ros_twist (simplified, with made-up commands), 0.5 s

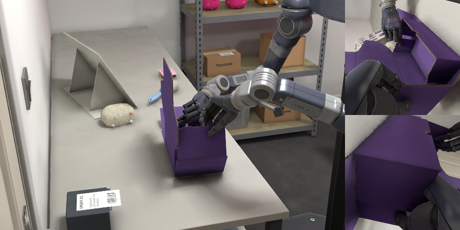R 584 -105 80, 93 -1 -37, 8 98 18, 0, tips 15 40 123, 17 51 125, 7 45 63, -10 43 56, -22 42 51. L 579 173 173, 61 -9 -79, 17 98 2, 0, tips 14 -38 124, 20 -51 124, 4 -53 125, -13 -53 123, -27 -51 110. Base. Camera 1058 1324 792, -27 -87 -41, -95 31 -3

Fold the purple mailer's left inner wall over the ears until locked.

right_twist: {linear: {x: 0.000, y: 0.000, z: 0.000}, angular: {x: 0.00, y: 0.00, z: 0.00}}
right_gripper: {position: 0.000}
right_thumb: {thumb_x: 0.000, thumb_y: 0.000, thumb_z: 0.000}
right_index: {index_x: 0.000, index_y: 0.000, index_z: 0.000}
right_middle: {middle_x: 0.000, middle_y: 0.000, middle_z: 0.000}
right_ring: {ring_x: 0.000, ring_y: 0.000, ring_z: 0.000}
right_little: {little_x: 0.000, little_y: 0.000, little_z: 0.000}
left_twist: {linear: {x: 0.001, y: 0.000, z: -0.001}, angular: {x: 0.00, y: 0.00, z: 0.00}}
left_gripper: {position: 0.005}
left_thumb: {thumb_x: -0.004, thumb_y: 0.035, thumb_z: 0.010}
left_index: {index_x: 0.000, index_y: -0.010, index_z: 0.002}
left_middle: {middle_x: -0.001, middle_y: -0.012, middle_z: 0.003}
left_ring: {ring_x: -0.003, ring_y: -0.025, ring_z: 0.009}
left_little: {little_x: 0.000, little_y: -0.008, little_z: 0.000}
cmd_vel: {linear: {x: 0.000, y: 0.000}, angular: {z: 0.000}}
